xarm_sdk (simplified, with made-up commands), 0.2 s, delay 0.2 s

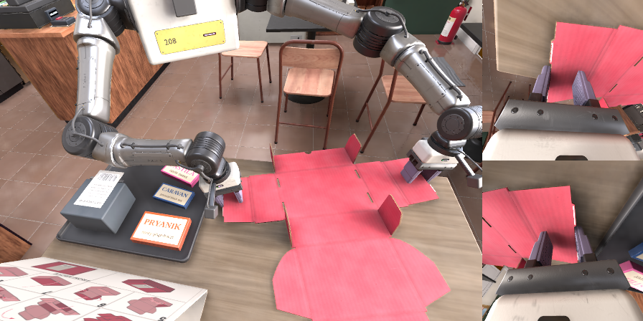R 521 1 888, 3 19 -98, -15 -97 -19, 40. L 600 494 888, -3 -19 -98, -15 -97 19, 40. Camera 917 -17 1434, -68 10 -72, 23 97 -8
right.set_servo_cartesian([521.3, 1.4, 888.0, -169.0, 0.0, -9.0])
right.set_gripper_position(366)
left.set_servo_cartesian([599.5, 494.5, 887.9, 168.8, -0.1, -9.1])
left.set_gripper_position(361)

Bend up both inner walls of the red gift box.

right.set_servo_cartesian([523.7, 19.9, 921.6, -171.8, 0.0, -9.1])
right.set_gripper_position(364)
left.set_servo_cartesian([596.2, 474.3, 921.1, 172.0, 0.1, -8.9])
left.set_gripper_position(359)
